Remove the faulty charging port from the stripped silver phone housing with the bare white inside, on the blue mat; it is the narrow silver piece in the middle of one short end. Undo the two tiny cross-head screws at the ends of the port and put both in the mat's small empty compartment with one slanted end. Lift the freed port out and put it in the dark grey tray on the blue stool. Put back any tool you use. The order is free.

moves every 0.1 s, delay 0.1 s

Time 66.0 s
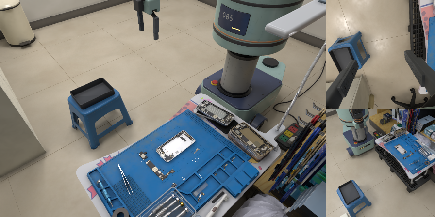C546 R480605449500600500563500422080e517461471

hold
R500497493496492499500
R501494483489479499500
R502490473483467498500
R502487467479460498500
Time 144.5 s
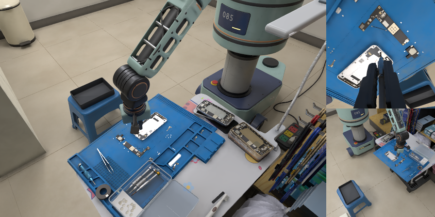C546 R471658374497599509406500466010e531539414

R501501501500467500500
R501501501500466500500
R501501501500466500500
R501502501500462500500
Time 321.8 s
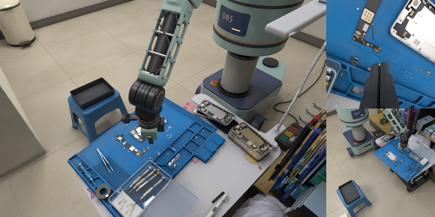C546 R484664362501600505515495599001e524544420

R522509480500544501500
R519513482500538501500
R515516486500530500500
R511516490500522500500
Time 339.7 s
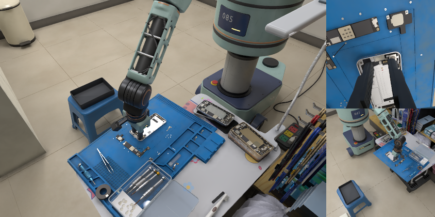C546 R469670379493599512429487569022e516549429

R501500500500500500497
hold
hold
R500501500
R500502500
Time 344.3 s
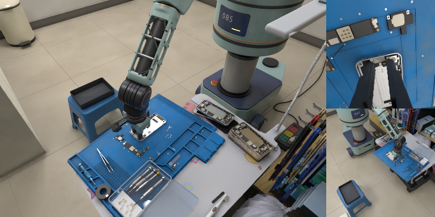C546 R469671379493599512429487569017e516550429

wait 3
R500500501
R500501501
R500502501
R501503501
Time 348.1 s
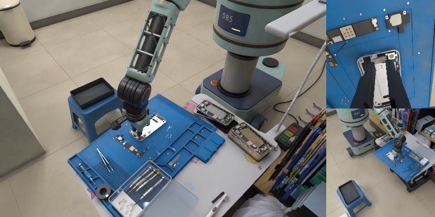C546 R469668378493599512429487569016e515547429

R497483503499501500500
R490477512496506500500
R482477523493511499500
R472481535490515498500
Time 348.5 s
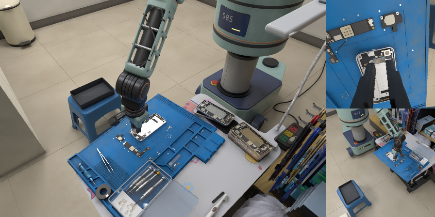C546 R466662382494599508433490574016e512540432

R466485544489517498500
R462491550490517499500e471475544
R461495554491517502500
R462498557493517504500
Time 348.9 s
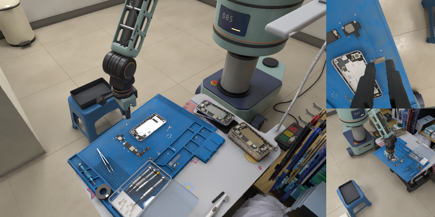C546 R456659395496600500446498584016e502531444

R462500559494516505500
R464502560495516506500
R465504562496516506500
R466505562496516507500
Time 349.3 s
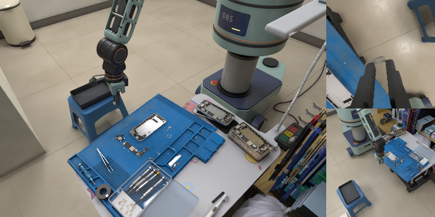C546 R443660415488599495463501593016e497527455

R467506563496516507500
R468507563496515507500
R468508563496515507500
R469511563496514508500
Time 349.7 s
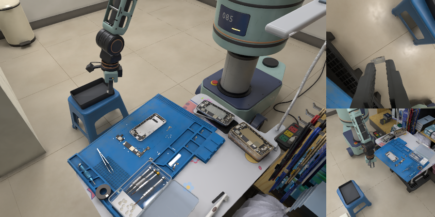C546 R435662432481598493477502597016e493526465

R469515563497514509500
R471520562497513509500
R473524562497512509500
R474527560497512509500
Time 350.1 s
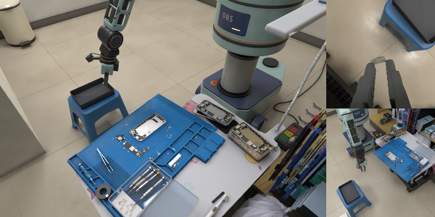C546 R426668450472596493490504599016e491531474

R475530560497512509500
R477533557497512509500
R478536557497512510500
R481540554498511510500
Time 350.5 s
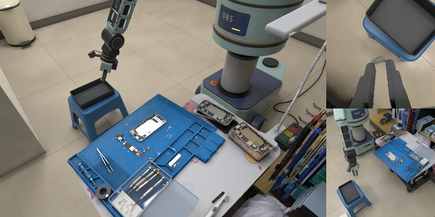C546 R418677468462592494502507600016e490541482

R483543550499509510500
R486543543499507509500
R489539535499506508500
R492532526499505506500
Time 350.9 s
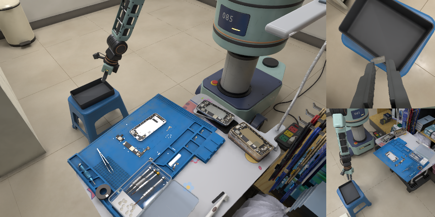C546 R413690482454588497510509599016e493557487

R495524519500504505500
R497515511
hold
hold
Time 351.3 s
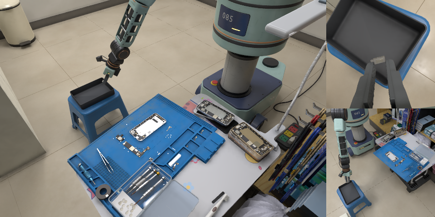C546 R412697487450586498513510599016e496566489

hold
hold
R499509496500499500500
R499518492
R499525493
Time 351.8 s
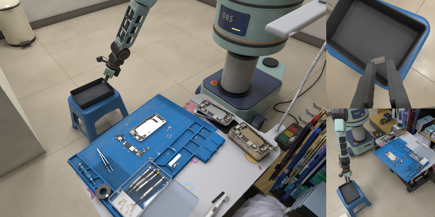C546 R412698487450586498513510599016e497569489

R500525495500499500500
R501520499
R503516501
R506510501500500499500
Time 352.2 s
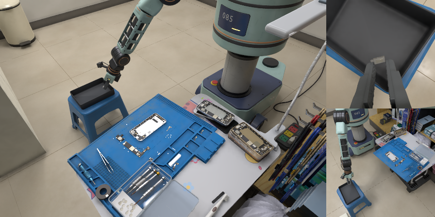C546 R412705485450587498512509599016e503581492

R510507501
R513504501500500498500
R517502501500500497500
R518501501500500496500
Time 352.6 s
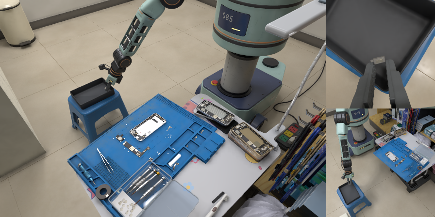C546 R415707485451587498512509599016e502580491

R519500502500500495500
R519501502
R517500502500500496500
R513500501
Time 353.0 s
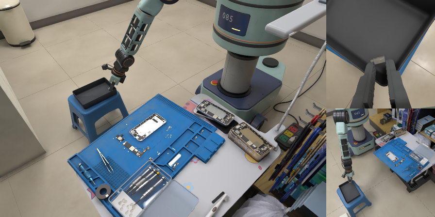C546 R420708486455589498512509599016e499574490

R506500500
R500503499
R494507499500500498500
R491509499
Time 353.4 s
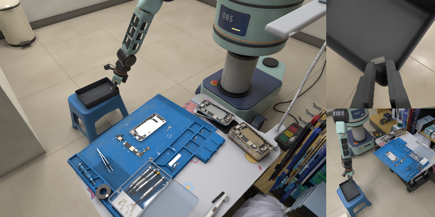C546 R422708486457590498513509599016e499575491

R491509500
R494506501
hold
R498501501
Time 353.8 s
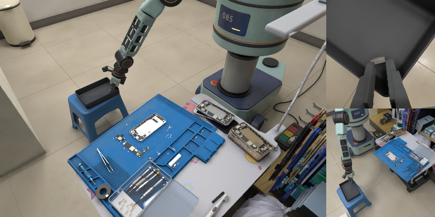C546 R420711485458591498513508599016e503582494

hold
hold
hold
R500500500
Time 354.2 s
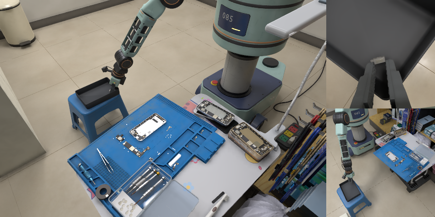C546 R420711486458591498513508599016e504583494

R500502500
R501504500e503506495
R502505501e504506492
R502505500e503505488
Re503504490
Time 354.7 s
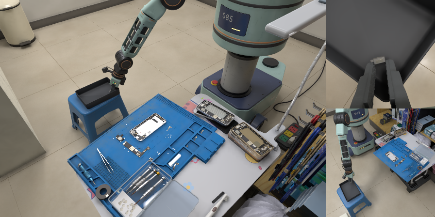C546 R420712486458591498513509599016e505584492

R500499500e500500502
R500499500e500500505
Re500500506
hold
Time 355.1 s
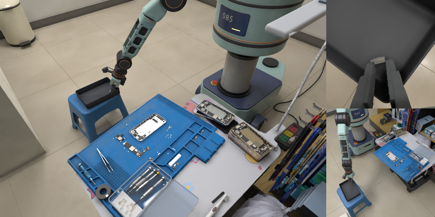C546 R420712486458591498513509599016e505584493

hold
hold
R499500500500500500505
R499499500
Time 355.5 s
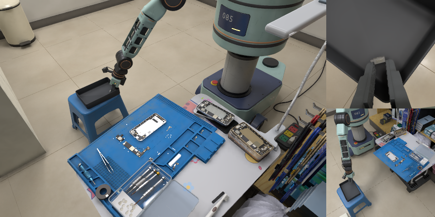C546 R420712486458591498513508599016e505584493

hold
hold
hold
hold
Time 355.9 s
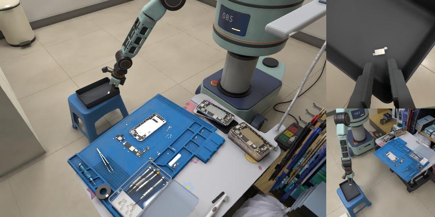C546 R419712486458591498513509599021e505584493

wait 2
R501491499
R502479499501500501479
R502459499
R504443499501499500500
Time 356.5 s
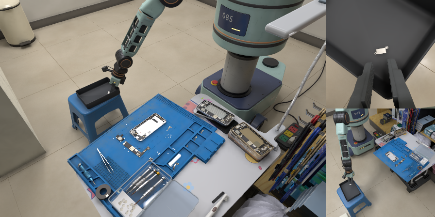C546 R420708485457590498513508599017e500575491

R506434492501496498500
R510433482501493496500
R513437467501491494500
R516442457501490494500
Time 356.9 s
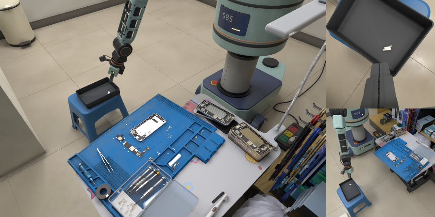C546 R422688481460591497507507599000e491550486

R518448448502490494500
R521453443502489494500
R523457440502488495500
R525461439502487496500
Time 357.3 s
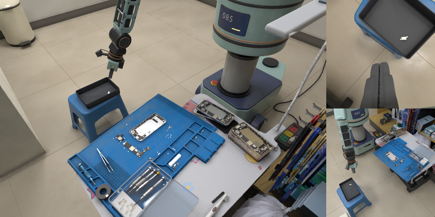C546 R429672463466594494495505600000e490532476

R526465438502487497500
R527469437502487498500
R529473436501487498500
R531476435501487498500
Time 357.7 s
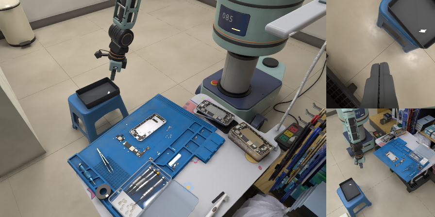C546 R437662444469595491482503598000e494521463

R532481434501487498500
R533486434502487498500
R535491434502487498500
R535494434501488499500
